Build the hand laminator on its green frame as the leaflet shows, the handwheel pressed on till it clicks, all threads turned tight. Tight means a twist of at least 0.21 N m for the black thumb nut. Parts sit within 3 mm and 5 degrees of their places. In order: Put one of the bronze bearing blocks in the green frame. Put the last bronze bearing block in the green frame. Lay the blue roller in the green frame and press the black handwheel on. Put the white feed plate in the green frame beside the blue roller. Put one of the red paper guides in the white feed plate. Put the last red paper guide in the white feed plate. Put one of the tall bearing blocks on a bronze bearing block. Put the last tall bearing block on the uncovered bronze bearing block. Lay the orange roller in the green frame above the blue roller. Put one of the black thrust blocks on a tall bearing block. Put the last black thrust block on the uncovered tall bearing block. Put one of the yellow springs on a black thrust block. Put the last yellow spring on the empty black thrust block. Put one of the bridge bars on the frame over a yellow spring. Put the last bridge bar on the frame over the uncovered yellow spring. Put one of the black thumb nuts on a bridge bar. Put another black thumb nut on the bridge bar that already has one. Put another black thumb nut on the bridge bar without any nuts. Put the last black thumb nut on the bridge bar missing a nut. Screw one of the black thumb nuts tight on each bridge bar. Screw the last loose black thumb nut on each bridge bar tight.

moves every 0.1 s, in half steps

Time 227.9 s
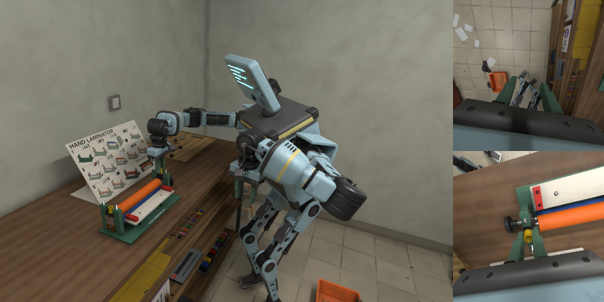C524 R431644512499600501462500407016e458600583 L522625435500600500420500560048e587597402

hold
hold
R500504500
R500508500
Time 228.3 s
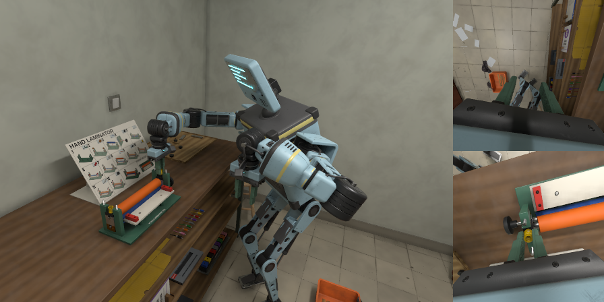C524 R431646512499600501462500407016e458600583 L522625435500600500420500560048e587597402

R500510500
R500510500
R500510500
R500510500
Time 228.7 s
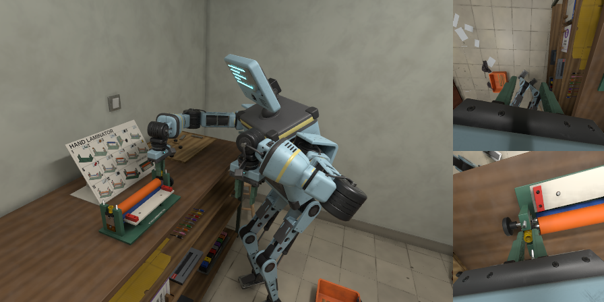C524 R431648512499600501462500407016e458601583 L522625435500600500420500560048e587597402

hold
hold
R498502499500500500510
R498502499500500500508
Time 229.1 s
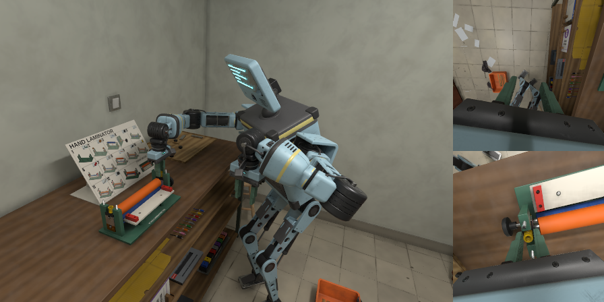C524 R430648512499600501462500407026e458602583 L522625435500600500420500560048e587597402

R500502500
hold
hold
hold
R500482500
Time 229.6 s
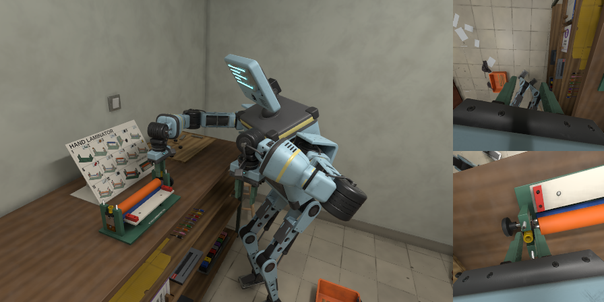C524 R431648512499600501462500407024e458602583 L522625435500600500420500560048e587597402

R499462502
R500438509500502500500
R500428525500506500516
R496446568500514500500
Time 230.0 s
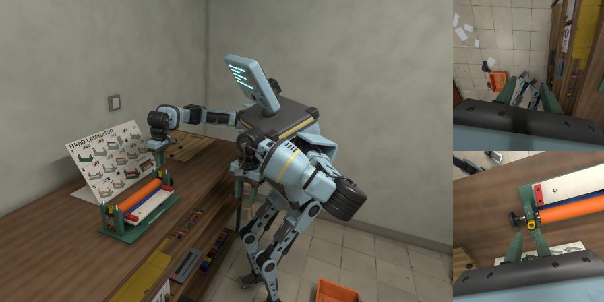C524 R431635516499600500459500409033e458596585 L522625435500600500420500560048e587597402

R495478608501524498500
R494498630499528497500
R494508635498528499500
R497512634500528500500
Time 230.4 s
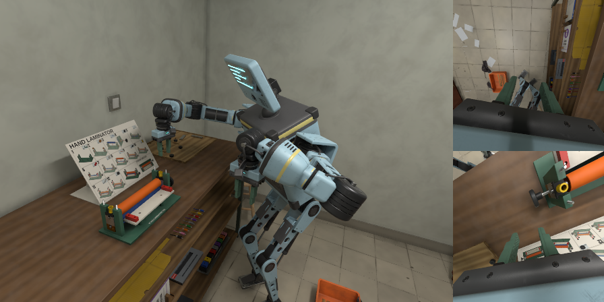C524 R430635543499600500442499419040e456597610 L522625435500600500420500560048e587597402

R496514631501528498500
R496514631501526498500e531508616
R496516631501526498500
R496516631501528498500
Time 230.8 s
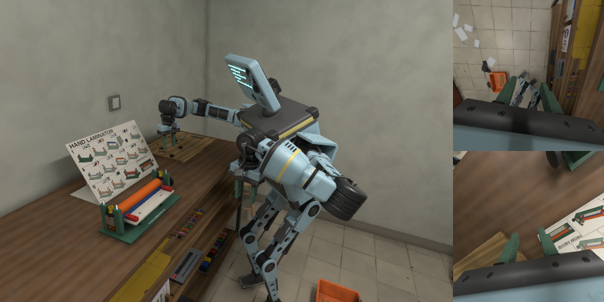C524 R429638572500600500427500432040e463599635 L522625435500600500420500560048e587597402

R496518631503528499500
R494518630502528501500
R494520630500526500500
R494520630500526500500
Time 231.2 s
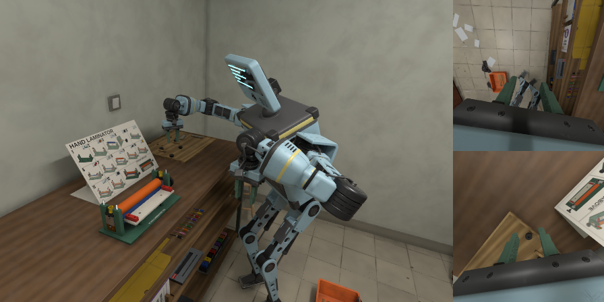C524 R429642600500600500414500448040e476603655 L522625435500600500420500560048e587597402

R496520631500528500500
R494520630500528500500
R494522630501526498500
R494522630503526499500
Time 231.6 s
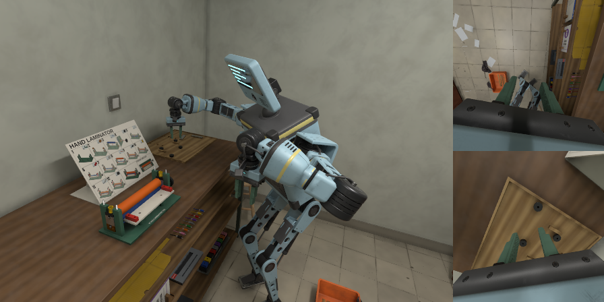C524 R428647628501600500406501467040e490604669 L522625435500600500420500560048e587597402

R496524631502528501500
R497524630500528500500
R495526629500526500500
R495526629502526501500
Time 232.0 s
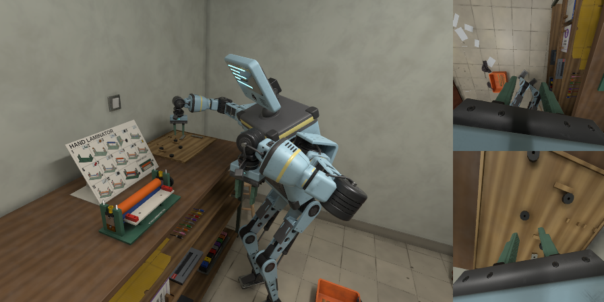C524 R428652656500600499401500487040e501604675 L522625435500600500420500560048e587597402

R494526630502528501500
R495526629502528501500
R497526625500526500500
R496524611500522500500
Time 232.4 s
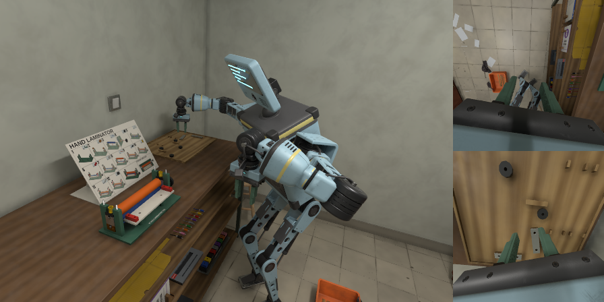C524 R427658684501600499400501507040e504604677 L522625435500600500420500560048e587597402

R497520591502518501500
R496514563502514501500
R496508541502510501500
R499504520
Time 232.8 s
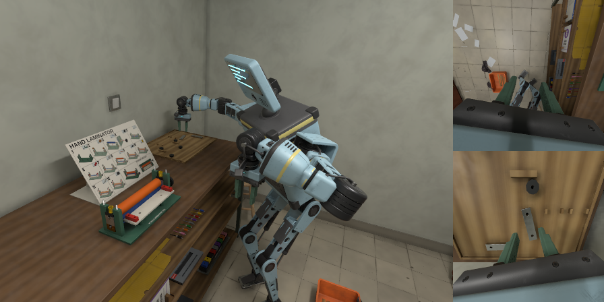C524 R427661697500600500401500516040e501605675 L522625435500600500420500560048e587597402

hold
R500500500
hold
R498502499500500500494
R496512498
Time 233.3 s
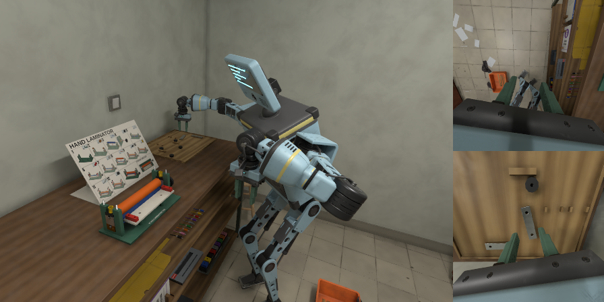C524 R427661697500600500401500516039e501605675 L522625435500600500420500560048e587597402

R496524498
R496536500
R497546501
R498542499
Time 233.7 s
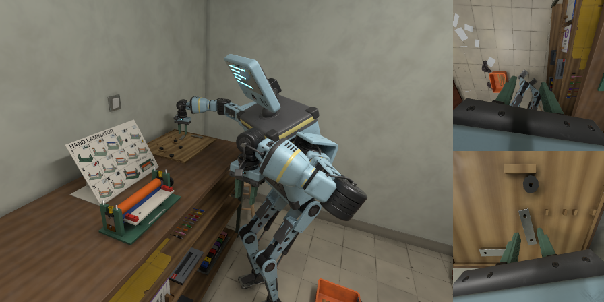C524 R426667697500600500401500516034e500606675 L522625435500600500420500560048e587597402

R501534498
R500524500
R500518500
R500510500
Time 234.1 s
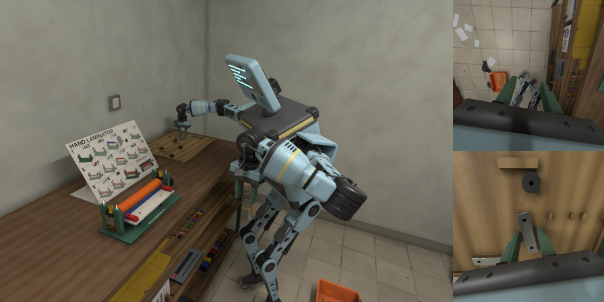C524 R426674696500600500401500516034e499607674 L522625435500600500420500560048e587597402

hold
hold
hold
R500500500500500500466
hold
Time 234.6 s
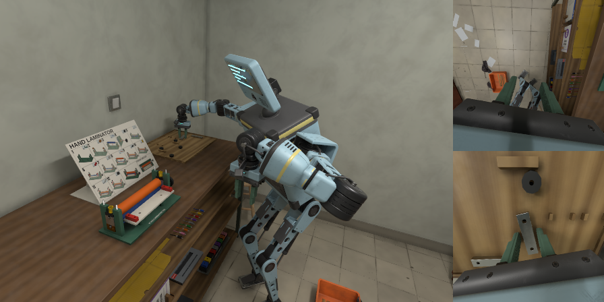C524 R426674696500600500401500516026e499607674 L522625435500600500420500560048e587597402

hold
hold
hold
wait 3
R500484500
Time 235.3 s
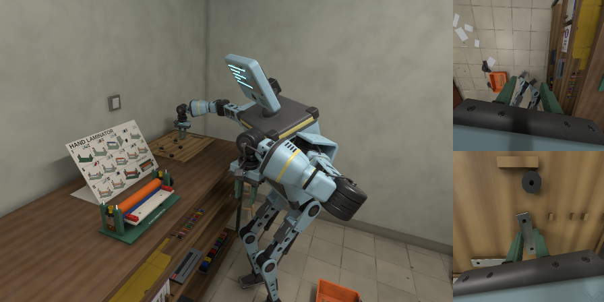C524 R426674697500600500401500516021e499607674 L522625435500600500420500560048e587597402

R499466497500498500500
R501446480500496500500
R502436458500492500500
R504444423500484500500
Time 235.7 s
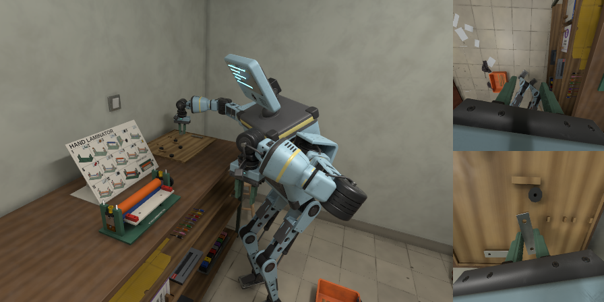C524 R426663690500600500401500512021e501605676 L522625435500600500420500560048e587597402

R505458392500476500500
R506468377498474499500
R506472374498474499500
R507474372498472499500
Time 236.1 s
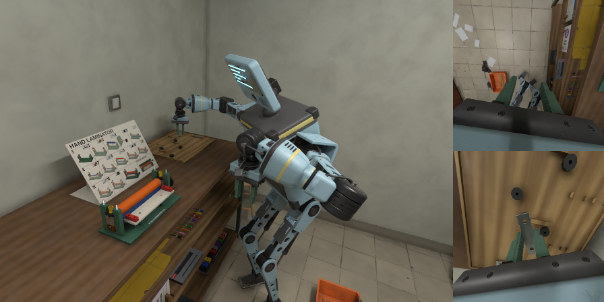C524 R427656664500600500400500492021e504604677 L522625435500600500420500560048e587597402

R507474372498472499500
R507474372498474499500
R507476370499474497500
R507476372499472497500
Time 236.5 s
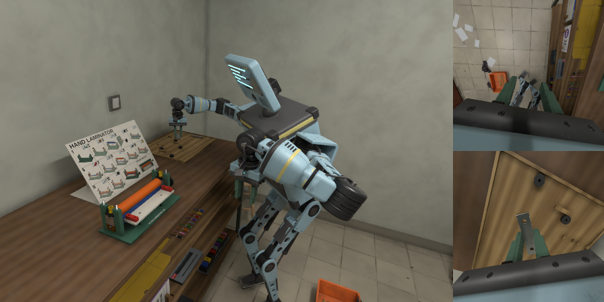C524 R428650637500600500404501472021e497605673 L522625435500600500420500560048e587597402

R507476372500472500500e447502467
R507478372499472502500
R508476373498474499500
R508480373498474499500
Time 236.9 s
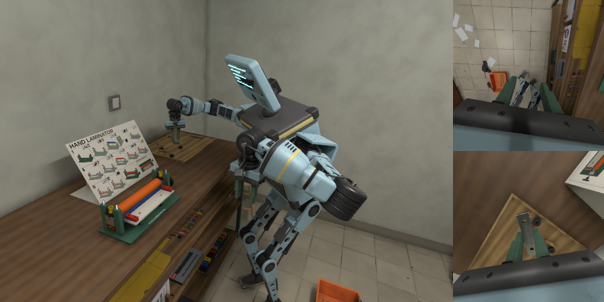C524 R430645610500600500412501453021e485606664 L522625435500600500420500560048e587597402

R506478374500472500500
R506480374500472500500
R507480372498474499500
R508482373498474499500
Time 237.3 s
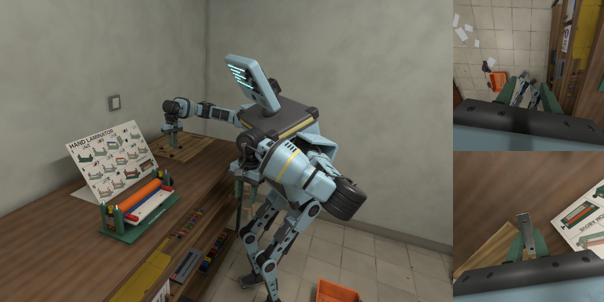C524 R431641582501600500423501436021e470607648 L522625435500600500420500560048e587597402

R508482373500472500500e447486404
R508484373500472500500e456470404
R508484373499474502500e461470398
R507486372497474501500e468480393
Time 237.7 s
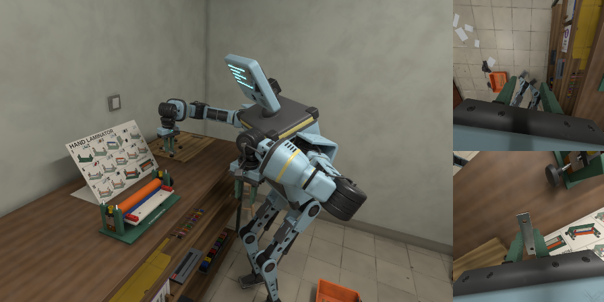C524 R432638555500600501437501422021e460602627 L522625435500600500420500560048e587597402

R508488373498472499500e477474390
R507488375500472500500e486468389
R507492379499474502500e494480388
R505492392499478502500e502486402
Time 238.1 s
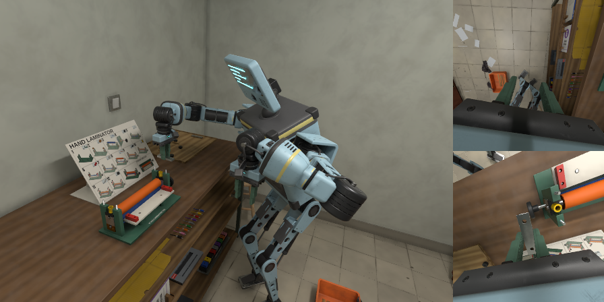C524 R433636528500600500454501411021e456597603 L522625435500600500420500560048e587597402

R506496412500482500500
R502504440500486500500
R501508464497492501500
R501508485
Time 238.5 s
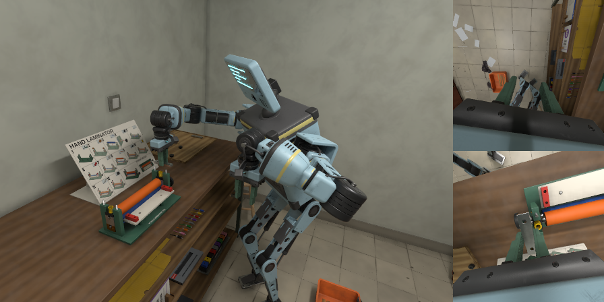C524 R433637516500600500462500407021e457596588 L522625435500600500420500560048e587597402

hold
R500500500500500500500
hold
R498500499
R492502489
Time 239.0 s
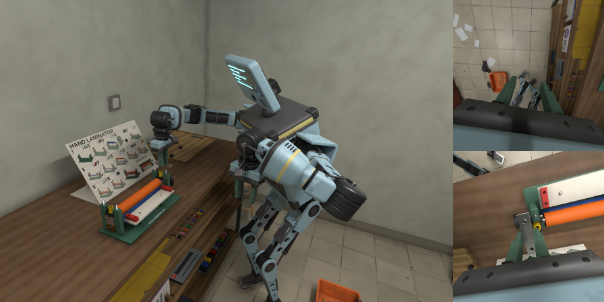C524 R433637516500600500462500407021e457597588 L522625435500600500420500560048e587597402

R488504480502500501500
R487508477
R490508481
R494508490
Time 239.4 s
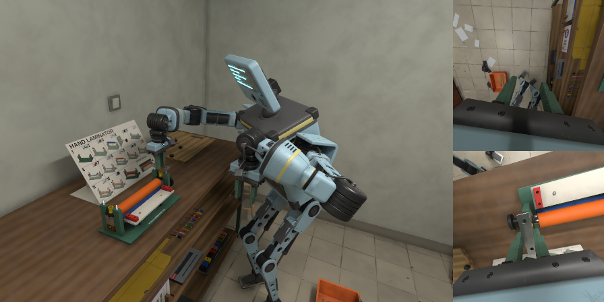C524 R431638512500600501462501407021e458597582 L522625435500600500420500560048e587597402

R499510497
R500506500
hold
hold
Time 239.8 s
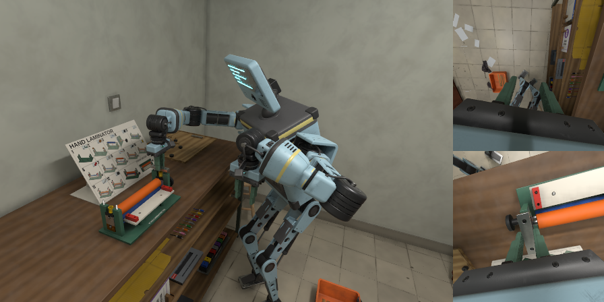C524 R430640512500600501462501407021e458597582 L522625435500600500420500560048e587597402

R500510500
R500520500
R500522500
R500512500
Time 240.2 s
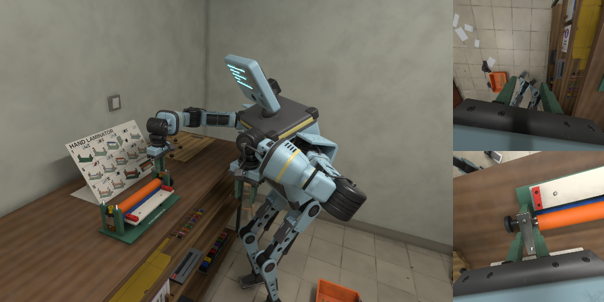C524 R430643511500600501462501407021e458599582 L522625435500600500420500560048e587597402

R500506500
hold
hold
R500500500
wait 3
